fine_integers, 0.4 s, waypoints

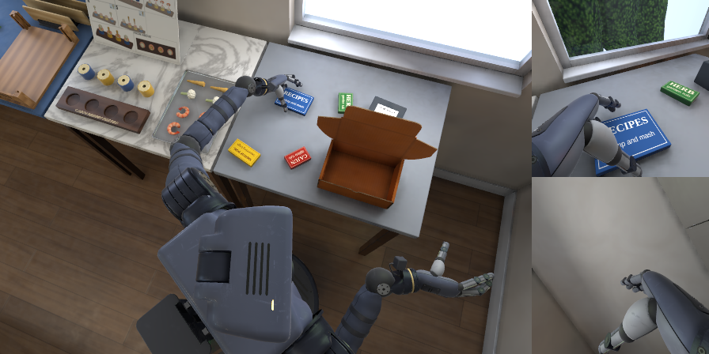R 498 -300 1090, 98 -3 -18, 3 -95 31, 96, tips 15 -12 123, 21 106 124, 4 106 125, -13 107 122, -28 104 102. L 589 467 868, 28 -49 -83, -92 -39 -8, 96, tips 15 12 123, 23 -106 124, 6 -106 125, -10 -40 66, -21 -39 60. Base. Camera 94 -93 2010, 17 31 -94, 77 -64 -7
49792,-30025,109023,22298,3251,18597,9600,1495,-1206,12306,2111,10567,12423,396,10635,12532,-1253,10671,12162,-2814,10437,10222,58890,46735,86756,22972,-15573,7691,9600,1505,1227,12299,2324,-10554,12429,591,-10614,12531,-973,-4012,6625,-2144,-3904,5983,0,0,0

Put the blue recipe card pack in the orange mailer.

49767,-30030,109039,22285,3251,18606,9600,1492,-1200,12307,2112,10562,12425,393,10631,12533,-1256,10666,12164,-2816,10434,10224,59053,46354,85291,22991,-15576,7699,9600,1502,1195,12310,2262,-10562,12425,546,-10616,12531,-975,-4036,6626,-2097,-3923,6029,-1,0,0
